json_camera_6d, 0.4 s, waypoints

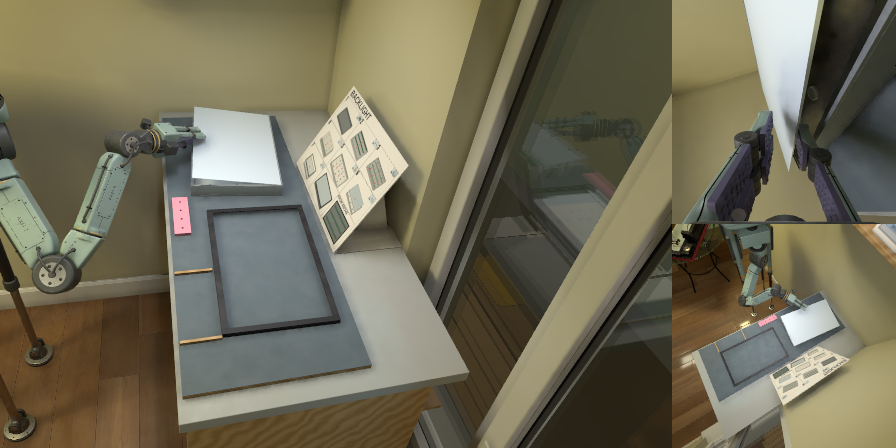R -416 -254 1551, 52 -20 83, -51 70 49, 22. Base. Camera 913, 13 -77 -63
{"arm": {"position": [-0.416, -0.254, 1.551], "rotation": [0.680, 0.683, -0.267, -0.515, 0.704, 0.490], "gripper": 0.022}, "base": [0.000, 0.000, 0.000]}

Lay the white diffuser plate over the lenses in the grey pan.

{"arm": {"position": [-0.431, -0.252, 1.548], "rotation": [0.555, 0.810, -0.188, -0.740, 0.584, 0.333], "gripper": 0.022}, "base": [0.000, 0.000, 0.000]}
